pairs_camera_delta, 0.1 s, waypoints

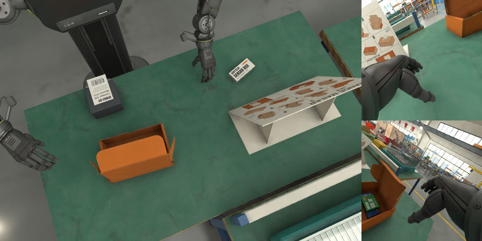R -383 91 836, 42 38 82, 66 49 -57, 74, tips 12 -4 105, 18 83 106, 3 83 106, -11 83 103, -23 82 89. L 74 -194 1183, -25 44 86, -46 -84 30, 70, tips 13 2 105, 18 -81 105, 3 -80 105, -10 -81 102, -23 -82 89. Base. Camera 1927, 0 -30 -95

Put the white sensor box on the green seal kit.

R: position x=+0 y=+0 z=+0 grip=-1 thumb thumb_x=+0 thumb_y=+0 thumb_z=+0 index index_x=+0 index_y=+0 index_z=+0 middle middle_x=+0 middle_y=-1 middle_z=+0 ring ring_x=+0 ring_y=+0 ring_z=+0 little little_x=+0 little_y=+1 little_z=+0 | L: position x=+88 y=-37 z=+13 rotation rx=+3.9 ry=-0.7 rz=-7.2 thumb thumb_x=+0 thumb_y=-1 thumb_z=+0 index index_x=+0 index_y=+0 index_z=+0 middle middle_x=+0 middle_y=+0 middle_z=+0 ring ring_x=+0 ring_y=+0 ring_z=+0 little little_x=+0 little_y=+1 little_z=+1 | base forward=+0 left=+0 turn_left=+0.0
